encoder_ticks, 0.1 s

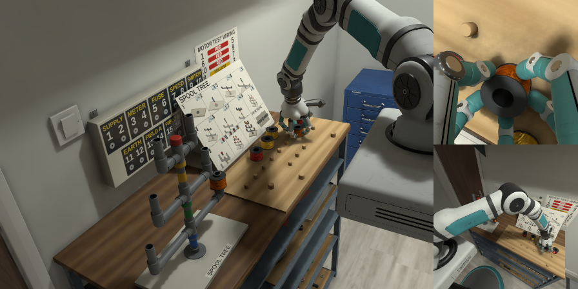R joints 42 67 74 -27 29 -76, 530 -491 36, 1 -30 -95, 55 80 -25, 44, tips 0 -30 146, 29 -9 146, 18 25 146, -17 24 146, -27 -8 147. Torso joints 861. Base. Camera 12 757 767, 51 -70 -50, -84 -54 -10
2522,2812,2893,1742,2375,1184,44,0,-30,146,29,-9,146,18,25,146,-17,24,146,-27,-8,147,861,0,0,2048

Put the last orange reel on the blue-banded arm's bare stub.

2522,2806,2897,1742,2376,1183,29,0,-18,142,14,-5,140,9,12,139,-9,12,140,-10,-3,139,861,0,0,2048
